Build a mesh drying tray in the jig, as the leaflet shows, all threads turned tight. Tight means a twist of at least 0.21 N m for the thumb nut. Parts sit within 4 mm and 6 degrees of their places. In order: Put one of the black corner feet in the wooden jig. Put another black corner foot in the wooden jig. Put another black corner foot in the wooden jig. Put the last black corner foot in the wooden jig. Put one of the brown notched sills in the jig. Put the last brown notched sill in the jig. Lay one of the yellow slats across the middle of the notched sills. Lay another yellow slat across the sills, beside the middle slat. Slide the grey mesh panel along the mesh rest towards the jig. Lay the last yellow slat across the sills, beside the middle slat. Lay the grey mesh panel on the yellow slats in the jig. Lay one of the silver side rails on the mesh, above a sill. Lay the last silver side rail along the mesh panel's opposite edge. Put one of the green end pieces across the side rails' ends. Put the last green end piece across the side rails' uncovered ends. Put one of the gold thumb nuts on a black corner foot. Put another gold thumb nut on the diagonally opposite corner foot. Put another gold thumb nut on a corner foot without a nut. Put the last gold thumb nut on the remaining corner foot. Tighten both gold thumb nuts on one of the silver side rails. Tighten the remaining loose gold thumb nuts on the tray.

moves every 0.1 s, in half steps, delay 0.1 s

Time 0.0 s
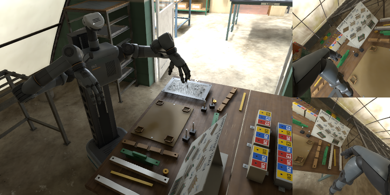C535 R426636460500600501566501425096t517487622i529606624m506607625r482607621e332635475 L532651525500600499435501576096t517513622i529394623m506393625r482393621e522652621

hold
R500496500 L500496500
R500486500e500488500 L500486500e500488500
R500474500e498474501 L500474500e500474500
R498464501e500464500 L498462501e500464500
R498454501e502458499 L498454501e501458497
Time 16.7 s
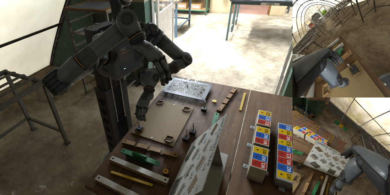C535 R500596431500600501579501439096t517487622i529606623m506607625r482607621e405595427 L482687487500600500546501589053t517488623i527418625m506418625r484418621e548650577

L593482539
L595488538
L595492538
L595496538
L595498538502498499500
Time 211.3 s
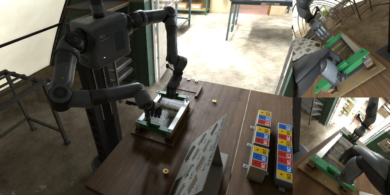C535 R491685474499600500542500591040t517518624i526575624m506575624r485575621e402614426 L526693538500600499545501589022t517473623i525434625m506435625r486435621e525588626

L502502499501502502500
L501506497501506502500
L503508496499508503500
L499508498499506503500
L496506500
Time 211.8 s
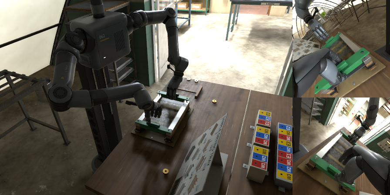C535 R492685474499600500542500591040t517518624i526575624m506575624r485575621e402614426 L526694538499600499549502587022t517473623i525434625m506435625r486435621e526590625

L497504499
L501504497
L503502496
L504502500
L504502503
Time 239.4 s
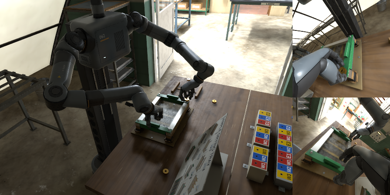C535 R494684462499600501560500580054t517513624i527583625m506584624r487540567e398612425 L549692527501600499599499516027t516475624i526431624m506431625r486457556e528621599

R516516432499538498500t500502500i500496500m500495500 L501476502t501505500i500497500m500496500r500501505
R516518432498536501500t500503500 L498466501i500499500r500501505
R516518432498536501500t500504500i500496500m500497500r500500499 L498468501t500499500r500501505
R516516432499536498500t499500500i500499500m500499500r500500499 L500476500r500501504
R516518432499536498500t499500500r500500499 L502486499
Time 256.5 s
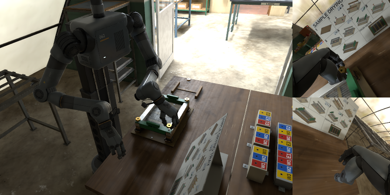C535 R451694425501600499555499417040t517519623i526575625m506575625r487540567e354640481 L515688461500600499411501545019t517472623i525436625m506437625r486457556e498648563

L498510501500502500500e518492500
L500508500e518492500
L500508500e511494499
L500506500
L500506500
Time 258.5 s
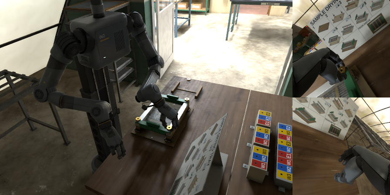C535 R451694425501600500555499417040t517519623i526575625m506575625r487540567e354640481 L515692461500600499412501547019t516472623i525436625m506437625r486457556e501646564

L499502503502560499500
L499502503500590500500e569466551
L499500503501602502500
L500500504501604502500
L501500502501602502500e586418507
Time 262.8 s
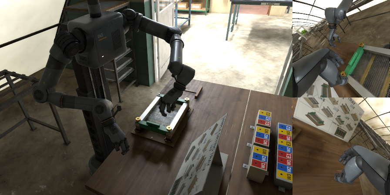C535 R455695434500600500563500422040t517519623i526575625m506575625r487540567e352641481 L515673477500600500579500561041t516482624i526425625m506424625r487460566e526605576

L501502497500498500500 B474499531
L505506488 B490500512
R507508488
hold
L504502498
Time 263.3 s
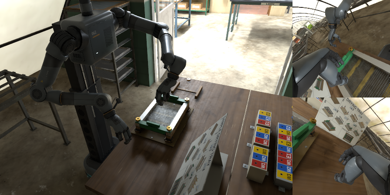C535 R456694446501600499570499429040t517519623i526575625m506575625r487540567e350641482 L511672494501600499572500569041t516482624i526425625m506424625r487460566e513605594

R494496505500500500500
hold
R498498501
hold
hold
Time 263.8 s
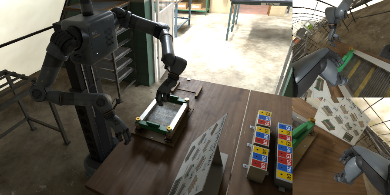C535 R455694446501600500570499429040t517519623i526575625m506575625r487540567e350641482 L511672494501600499572500569041t516482624i526425625m506424625r487460566e514605593

hold
hold
L497498504498498501500
L499500503499496503500e496510511
L504500505498492505500e493522517
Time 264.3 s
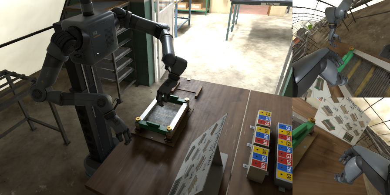C535 R456694446500600500570500429040t517519623i526575625m506575625r487540567e350641482 L511672494500600499572501570041t516482624i526425625m506424625r487460566e514605593

L506500508495486507500e489530528
L510498515493480508500e485538538
L517496525492476511500e480544545
L526498534493472512500e473550553
L537500544495466512500e466552561
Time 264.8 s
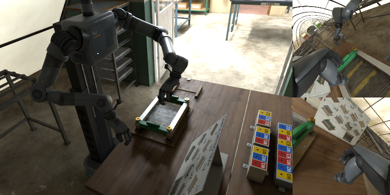C535 R456694445500600500570500429040t517519623i526575625m506575625r487540567e350641482 L513672497494600494560509579041t516482624i526425625m506424625r487460566e510614602

L548502557495462509500e459552567
L556504573495458509500e451548573
L562508590497454508500e444544577
L565510606501452506500e438538577
L566510621504450505500e433530577
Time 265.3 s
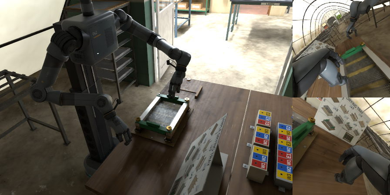C535 R456694445500600500570500429040t517519623i526575625m506575625r487540567e350641482 L527672514488598485526517595041t516482624i526425625m506424625r487460566e498627621

L563510632507450501500e431520576
L557508639511452499500e431512572
L549504641513456498500e434504566
L539502639512460497500e436498560
L530498630513462496500e441494553
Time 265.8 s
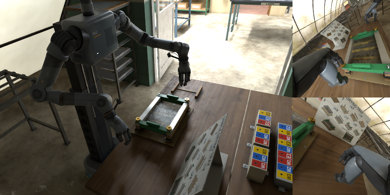C535 R456694445500600500570500429040t517519623i526575625m506575625r487540567e350640482 L544674551493599487480511597041t516482624i526425625m506424625r487460566e479632641

L523494616513468496500e450490544
L517492599513474496500e460488535
L511492577512480497500e468488529
L507492555507486496500e477490520
L502496532504492498500e486494512
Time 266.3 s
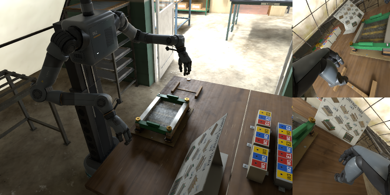C535 R456694446500600500570500429040t517519623i526575625m506575625r487540567e350641482 L550673582500600497453502588041t516482624i526425625m506424625r487460566e466630653

L502498513
hold
L500500500502500499500
hold
hold
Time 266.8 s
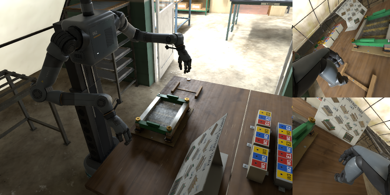C535 R456694445500600500570500429040t517519623i526575625m506575625r487540567e350641482 L551672586501600499450501587041t516482624i526425625m506424625r487460566e464629654

L503504505500498500500
L506508513500494500500
L512518530501488502500
L518528547500482500500
L526536563500474500500
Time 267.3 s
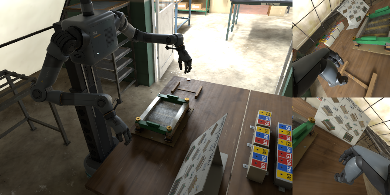C535 R456694445500600500570500429040t517519623i526575625m506575625r487540567e350641482 L552673588501600500447501585041t516482624i526425625m506424625r487460566e463629655

L532542574500470500500
L532548578500468500500
L533550580500468500500
L534552579502468499500
L532552574502468499500
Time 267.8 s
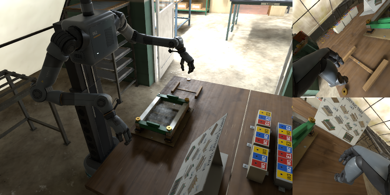C535 R456694445500600500570500429040t517519623i526575625m506575625r487540567e350641482 L560686609500600499425501566041t516482624i526425625m506424625r487460566e459631654

L527550565502472499500
L523546551502476499500
L513536531501484497500
L505526511501492497500
L501514502
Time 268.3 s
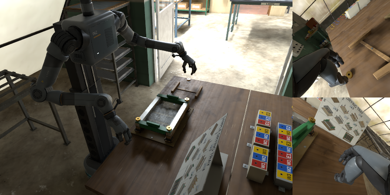C535 R456694445500600500570500429040t517519623i526575625m506575625r487540567e350641482 L567699625501600500412501547041t516482624i526425625m506424625r487460566e459635650

L500502500500500500500
hold
L500500500
hold
hold
hold
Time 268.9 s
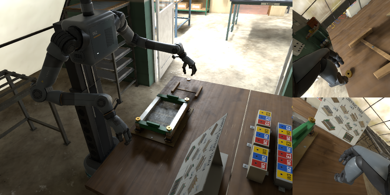C535 R456694445500600500570500429040t517519623i526575625m506575625r487540567e350641482 L567701625501600500411501546041t516482624i526425625m506424625r487460566e459636650

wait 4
L499510498
L499524498
L502542499
L502554499
L502546499
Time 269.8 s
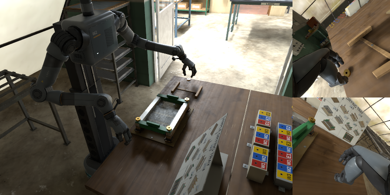C535 R456694445500600500570500429040t517519623i526575625m506575625r487540567e350641482 L567706625501600500411501546041t516482624i526425625m506424625r487460566e460637648

L500530500
L500514500
hold
hold
hold
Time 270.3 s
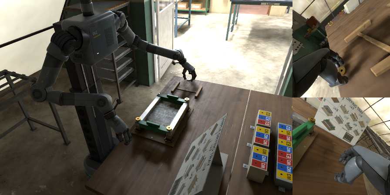C535 R456694445500600500570500429040t517519623i526575625m506575625r487540567e350641482 L567713625501600500411501546041t516482624i526425625m506424625r487460566e462639645

hold
L501502502t501493500i499507500m500507500
L501504502t501488500i499513500m500512500
Lt500487500i499513500m500513500
Lt500495500i499507499m500507499
Lt500496498i500505498
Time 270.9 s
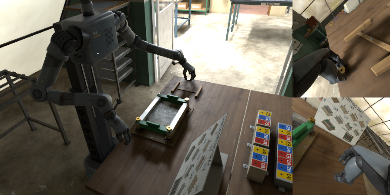C535 R456694445500600500570500429040t517519623i526575625m506575625r487540567e350641482 L568714625501600500411501546021t516473624i525435626m506435626r487460566e462639645

L498502501t502484495i499509497m500507496r500499498
Lt503479493i499510497m500508496r500500497
L500498500t503478493i499511497m500509496
L500488500i499512496r500500497
L498476496r500500497
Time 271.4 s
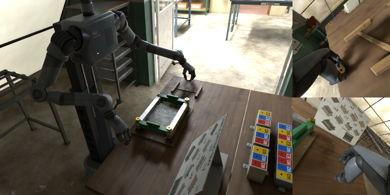C535 R456694445500600500570500429040t517519623i526575625m506575625r487540567e350641482 L567714625501600500411501546019t517472623i525436625m506437624r487460564e462639645

L483464479500498500500
L467454460500494500500r500500497
L450456440500490500500t503477492i499513496m500511496
L441460424500488500500t503474491i499515495m500512495r500499497e437528480
L434464416500488500500t504471489i499516494m500513494
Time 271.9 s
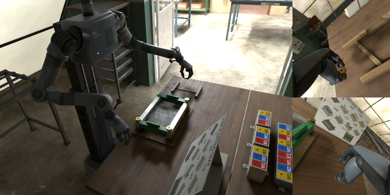C535 R456694446500600500570500429040t517519623i526575625m506575625r487540567e350641482 L559703615501600500409501541018t517472623i525436625m506437624r487460559e454640647

L434468416500488500500t504472489r500499498
L434472416500488500500t504473490i499515495r500499499
L434474416500488500500
L433474417500488500500t504474490m500512495r500499499
L434474416498488501500
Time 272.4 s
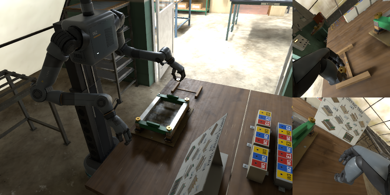C535 R456694445500600500570500429040t517519623i526575625m506575625r487540567e350641482 L541695592501600500405501530018t516471623i525436625m506437624r487458557e437647637

L434478416499490503500t504476491i499514495m500511495
L434478416501490502500
L433480417500488500500e467508465
L432482415500488500500e480502483
L432484415500488500500e496502493
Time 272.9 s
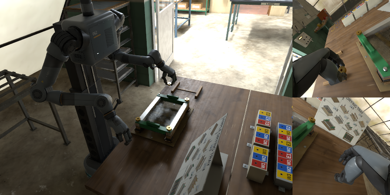C535 R456694445500600500570500429040t517519623i526575625m506575625r487540567e350641482 L522689569501600500402501519018t517471623i525436625m506437624r486457556e425651625

L433486419500488500500e508502494
L440492427501490502500e512506492
L451498437498492501500e514506488
L469508460498496501500e510504493
L485514483
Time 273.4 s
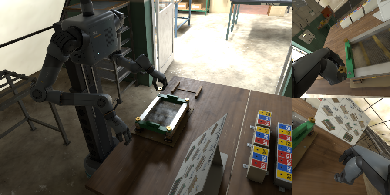C535 R456694445500600500570500429040t517519623i526575625m506575625r487540567e350641482 L507687549501600500400501509018t517472623i525436625m506437624r486457556e426652622

L496512495t502478493i499513496m500509497
Lt502483495i499511497m500507498
hold
hold
Li499511497
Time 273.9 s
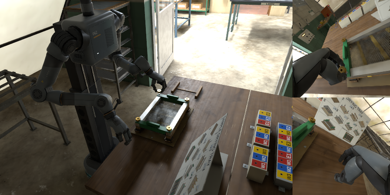C535 R456694445500600500570500429040t517519623i526575625m506575625r487540567e350641482 L506689548501600500400501509019t517472623i525436625m506436625r486457556e426652622

hold
hold
L500502500500498500500
L500506500
L502508499
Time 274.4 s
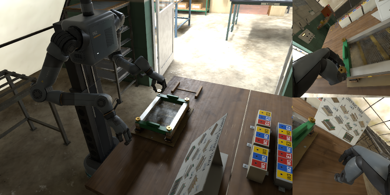C535 R456694445500600500570500429040t517519623i526575625m506575625r487540567e350641482 L506689548501600500400501508019t517472623i525436625m506436625r486457556e426652622

L503508501
L501508502
L500508500
L500506500
L500506500
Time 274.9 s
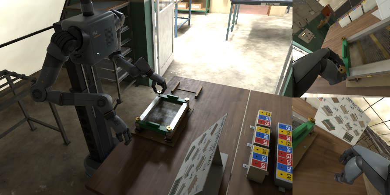C535 R456694445500600500570500429040t517519623i526575625m506575625r487540567e350641482 L506691548501600499400501508019t517472623i525436625m506436625r486457556e426652622

L500506500
L500504500
L500502500
hold
hold
L498500501500510500500
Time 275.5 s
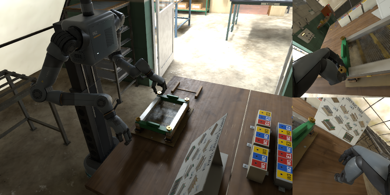C535 R456694445500600500570500429040t517519623i526575625m506575625r487540567e350641482 L506693548501600500400501508019t517472623i525436625m506436625r486457556e426652622

L498500501500528500500
L498500501500560500500
L498500501501588502500t503479493i499513495m500510495e574466602
L499500503501602502500t503477492i499515495m500511495
L499500503498608501500t503476492
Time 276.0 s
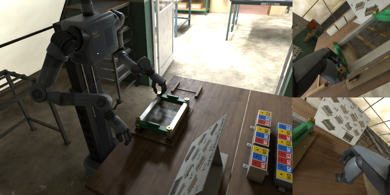C535 R456694445500600500570500429040t517519623i526575625m506575625r487540567e350641482 L506693548501600500412501548019t517472623i525436625m506436625r486457556e435648635

L498500501498606501500t503473490i499516494m500512495
L498500501501606502500
L499500503501604502500
L500500504501600502500i499515495e632410491
L500500504501602502500t504474491m500511495
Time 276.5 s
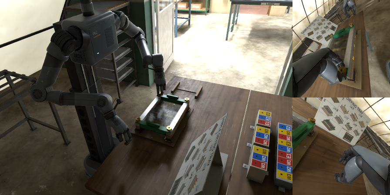C535 R456694446500600500570500429040t517519623i526575625m506575625r487540567e350641482 L506693548502600500493500600018t517472623i525437625m506437624r486457556e473625653

L500500504502606504500
L499500503502608504500
L501500502499608503500t503475492i499515495
L501500502501606502500m500510496
L498498501501602502500t503476492
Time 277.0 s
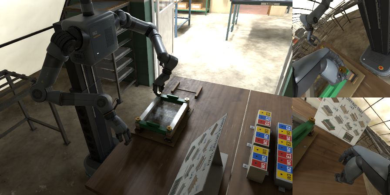C535 R456694445500600500570500429040t517519623i526575625m506575625r487540567e350641482 L506693548501600499579500561018t517472623i525436625m506437624r486457556e495617639

L498498501501566502500i499514495
Lt503477492
L498498501502504499500t503479493i499512496m500508497
Lt503478493i499513496
Lt503477492m500509496
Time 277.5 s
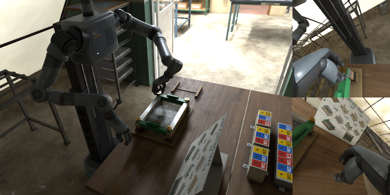C535 R456694445500600500570500429040t517519623i526575625m506575625r487540567e350641482 L506693548500600500599500516018t517472623i525437625m506437624r486457556e501619627

Rt500501500i500499500 Lt502482495i499511497m500508497
R501500502500496500500 Lt501493499i500504499m500503499
R500498504500492500500 Lt500501500i500500499m500499500
R502496508500484500500 L499496503t500501500i500499500
R503496512500478500500 Lt500501500i500498500m500498500
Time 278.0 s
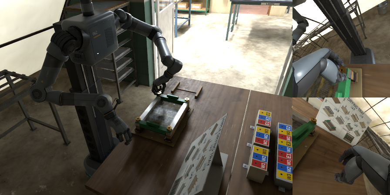C535 R456694446500600500572500431039t517519623i526574625m506575625r487540567e350640481 L506693548501600500599499516021t517473624i525436625m506436625r486457556e501619627

R504494513500470500500 L500496500t500501500i500497500m500498500
R507494514500466500500 L500496500t500504500i501494500m500494500r500500501
R508494516500464500500 L500492500t501509500i501491500m500490500r500501505
R509494518500462500500 L500486500t500507500m500492500
R509494518502462499500 L500480500500494500500t500503500r500501505
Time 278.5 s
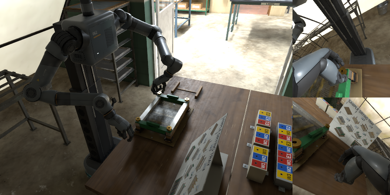C535 R457693449500600499589500454038t517519623i526574625m506575625r487540567e347634472 L506692549501600500599499516033t517479624i526429625m506429625r487458558e502618628

R508494516502464499500 L500476500500486500500r500501505
R508492516500464500500 L500484500500478500500r500501505
R506492517500464500500 L500494500500470500500
R506494517500464500500 L500498500498464501500
R509494518500462500500 L500498500498462501500r500500501
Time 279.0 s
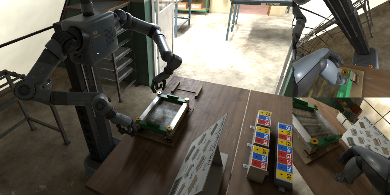C535 R459691454500600500599500487038t517519623i526574625m506575625r487540567e348623459 L506687548501600500595499532040t517482624i526425625m506425625r487459566e500616632

R509494518502462499500 L500498500500462500500
R508494516502464499500 L500500500500462500500
R508494516500464500500 L499498498500464500500
R508494516501464502500 L500498500500464500500
R506494517501462502500 L500498500500462500500
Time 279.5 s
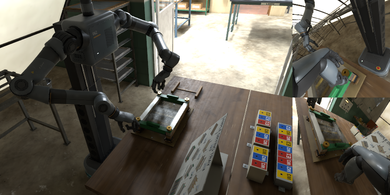C535 R461690459501600500597499522038t517519623i526574625m506575625r487540567e354611446 L506687548500600500578500563040t517482624i526425625m506425625r487460567e496615640

R506494517500462500500 L501500502499462498500
R509494518502464499500 L498500501499464498500
R508494516500464500500 L498498501500464500500
R506494517500464500500 L500498500500462500500
R507496519501464502500 L500498500500462500500
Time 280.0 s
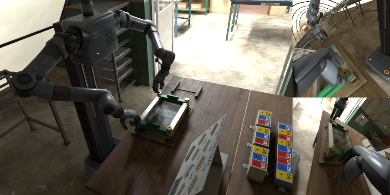C535 R463688463501600500584500555038t517519623i526574625m506575625r487540567e364602438 L506686548500600500551500586040t517482624i526425625m506425625r487459567e491613647

R507496519501462502500 L500500500500464500500
R508494516500462500500 L500500500499464498500
R506494517500464500500 L498498501499464498500
R506496517501464502500 L498498501500462500500
R508496516501462502500 L500498500500462500500
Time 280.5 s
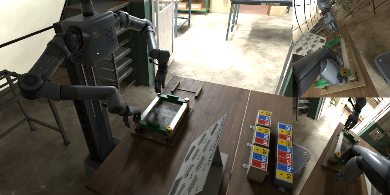C535 R465687468501600500560500580038t517519623i526574625m506575625r487540567e372604435 L506686548501600500518500598040t517482624i526425625m506425625r487459567e485613653

R508496516500464500500 L499498498500464500500
R505496511500478500500 L500500500500476500500
hold
hold
hold
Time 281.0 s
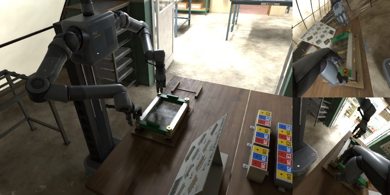C535 R467686471500600500538500592038t517519623i526574625m506575625r487540567e378608435 L506686549500600500493500600040t517482624i526425625m506425625r487459567e478617655

R502500508500484500500 L499500498500486500500
R505498515500468500500 L500500500500470500500
R509496518500464500500 L500498500500462500500
R509494518500464500500 L500498500499462498500
R506496517500464500500 L500500500499462498500
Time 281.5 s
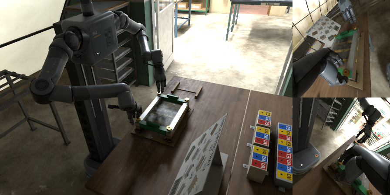C535 R468686474500600500521500598038t517519623i526574625m506575625r487540567e383610435 L506685548500600500475500597040t517482624i526425625m506425625r487459567e472622655

R508496516500462500500 L500498500500462500500
R509496518500462500500 L499498498500464500500
R508496516498464501500 L500498500500464500500
R506498517498464501500 L500498500502462499500
R506498517500464500500 L500498500502464499500
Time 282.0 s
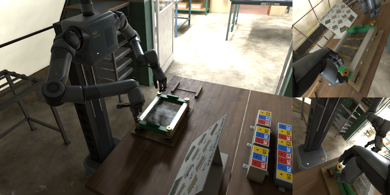C535 R470685479500600500485500599038t517519623i526574625m506575625r487540567e394614436 L506685548500600499442501582040t517482624i526425625m506425625r487459567e459633652

R507500519501464502500 L499500498500464500500
R509500518501464502500 L499500498500464500500
R507504514500468500500 L500498500500462500500
R505506511500474500500 L500498500500462500500
R501510506500484500500 L499498498502464499500
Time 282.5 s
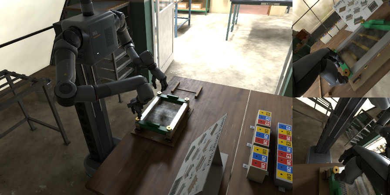C535 R472685483500600501453499588038t517519623i526574625m506575625r487540567e405617438 L506685548500600499417500556040t517482624i526425625m506425625r487459567e448643644

R501512502499492498500 L497498499502464499500
L497500499500464500500
R500504500 L500500500500464500500
L500500500502464499500
L500500500502462499500
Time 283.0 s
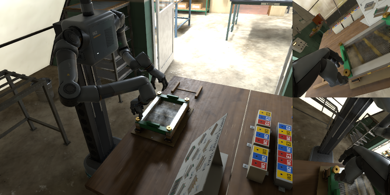C535 R472687484501600500446500584038t517519623i526574625m506575625r487540567e407618439 L506684548500600499403500525040t517482624i526425625m506425625r487459567e440649634

L499502498500462500500
L499502498500464500500
L500502500500470500500
L500502500500474500500
L502506499500484500500
